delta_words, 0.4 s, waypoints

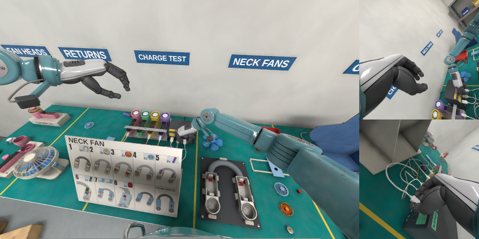R 26 554 374, -1 100 5, -100 -1 7, 18, tips 18 28 124, 21 63 125, 4 60 124. L -183 206 325, 41 87 28, -71 50 -50, 21, tips 15 -29 124, 21 -65 126, 4 -65 125. Base. Head 0 46. Camera 608, 0 72 70, 100 0 0

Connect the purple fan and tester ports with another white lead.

R down 2 near 3 tipaway 0 open 7t500500500i500501500m500511503 L down 1 tipaway 0t500500500i500500500m500500500 B500499500 E500499
